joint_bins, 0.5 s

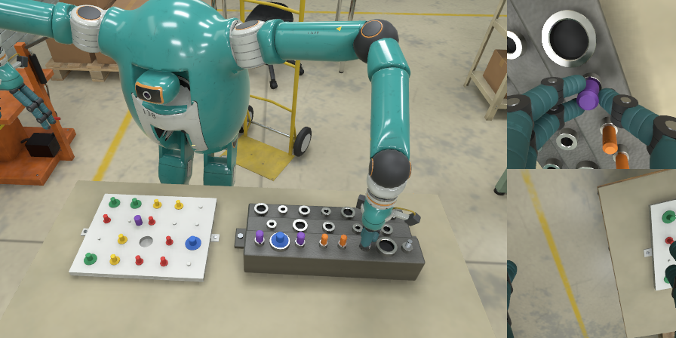R joints 95 94 -61 127 113 -95 -32, 340 -285 276, 0 0 -100, 0 100 0, 126, tips 0 -75 146, 12 74 147, -12 74 147. L joints 106 98 -121 82 -69 68 -19, 395 592 117, -6 3 -100, 96 -26 -7, 10, tips 0 14 145, 12 -13 147, -12 -13 147. Torso joints 469. Base. Camera 960 457 830, -71 -17 -69, -23 97 0

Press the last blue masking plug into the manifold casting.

128 128 128 128 128 128 128 255 128 128 128 128 128 128 128 128 128 144 135 139 152 116 148 155 44 128 132 128 128 123 128 128 124 128 128 128 128 128
